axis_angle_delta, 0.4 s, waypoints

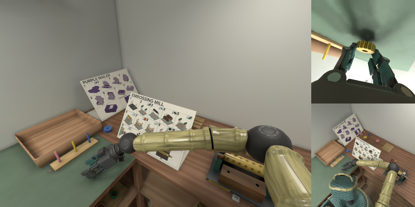R 299 520 48, -53 62 -57, -76 -65 -1, 43. Base. Camera 127 50 599, 74 48 -47, 55 -84 0

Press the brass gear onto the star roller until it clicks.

position: 6.3 -14.7 3.0; rotation: 0.37 -0.80 0.47 24.2; gripper: 3.3
base: 0.0 0.0 0.0
